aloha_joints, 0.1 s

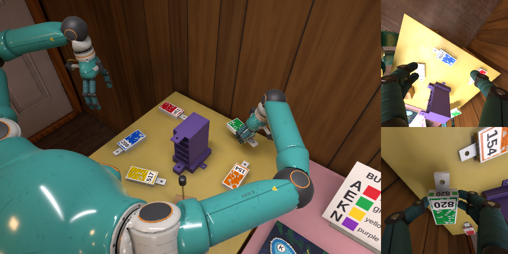R joints 84 63 -54 75 92 -78 -122, 623 -262 88, 15 26 -95, -88 48 -1, 50, tips 0 -35 145, 12 31 147, -12 31 146. L joints 104 83 -55 120 -67 97 82, 405 221 258, 3 -9 -100, 96 29 0, 102, tips 0 60 146, 12 -59 147, -12 -59 147. Torso joints 429. Base. Camera -76 -385 832, 61 33 -72, 47 -88 0
[1.823, 1.454, -0.964, 2.086, -1.172, 1.695, 1.429, 0.81, 0.000, 0.060, 0.146, 0.012, -0.059, 0.147, -0.012, -0.059, 0.147, 1.465, 1.096, -0.948, 1.311, 1.601, -1.364, -2.134, 0.39, 0.000, -0.035, 0.145, 0.012, 0.031, 0.147, -0.012, 0.031, 0.146, 0.429, 0.000, 0.000, 0.000]

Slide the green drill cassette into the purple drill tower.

[1.824, 1.453, -0.964, 2.086, -1.172, 1.696, 1.430, 0.81, 0.000, 0.060, 0.145, 0.012, -0.059, 0.146, -0.012, -0.059, 0.147, 1.461, 1.106, -0.946, 1.327, 1.595, -1.359, -2.095, 0.28, 0.000, -0.007, 0.136, 0.012, 0.008, 0.141, -0.012, 0.010, 0.140, 0.429, 0.000, 0.000, 0.000]
